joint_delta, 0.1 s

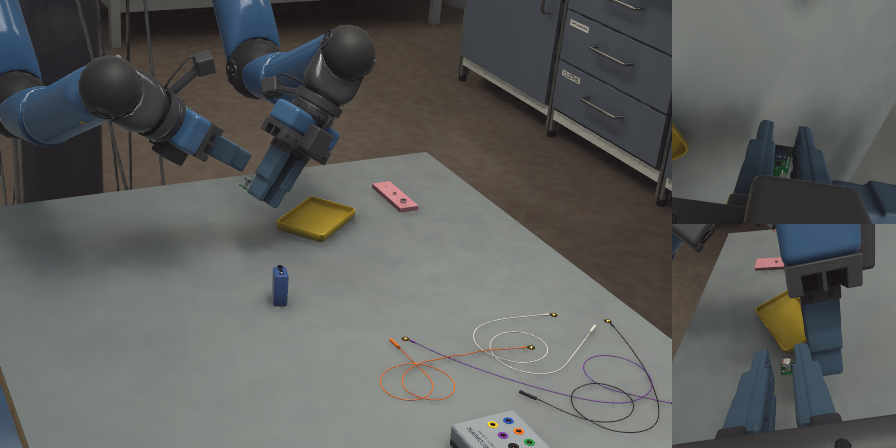R joints -5 29 90 58 -106 114, 568 6 138, -6 82 -57, 100 8 0, 19. L joints -6 31 88 36 -108 25, 602 39 90, 4 -57 -82, 6 -82 57, 19. Torso joints 630. Camera 1808 -675 741, -74 51 -44, 54 84 6

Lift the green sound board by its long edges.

R496498497497506496500 L500500500500500500492
